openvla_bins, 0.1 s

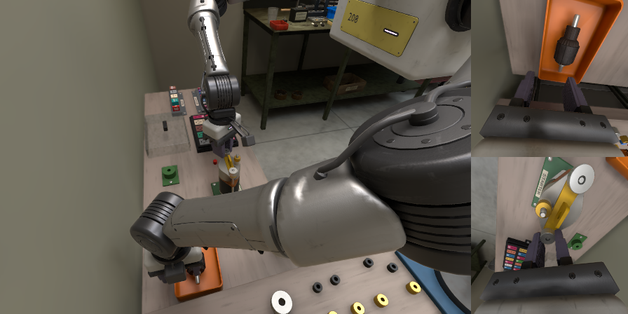R -37 -23 643, -3 73 69, -64 52 -57, 21. L -113 227 467, -2 73 69, 97 -14 18, 50. Base. Camera 591, 3 -73 -69

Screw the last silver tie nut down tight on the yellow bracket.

130 127 129 127 157 156 0 128 128 128 128 128 128 137 128 128 128
